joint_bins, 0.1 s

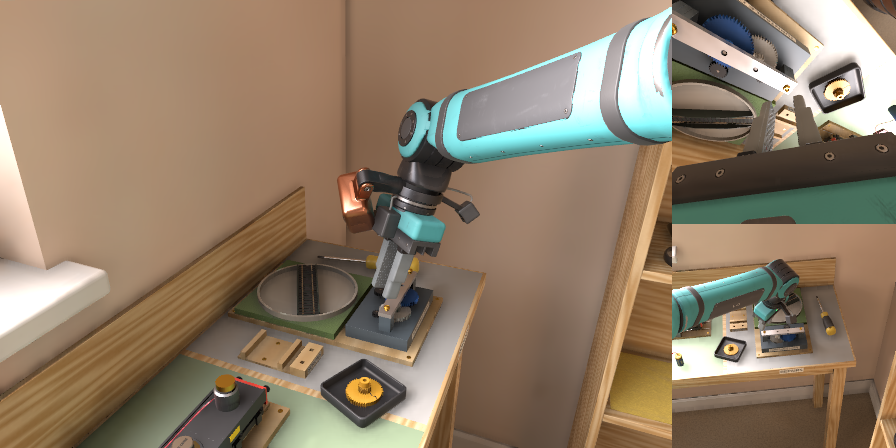R joints 49 3 108 19 71 -100, 513 -411 102, 22 21 -95, -71 71 -1, 23. Camera 338 214 494, 34 -84 -42, -93 -37 -1

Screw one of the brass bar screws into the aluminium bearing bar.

125 129 126 119 131 104 53
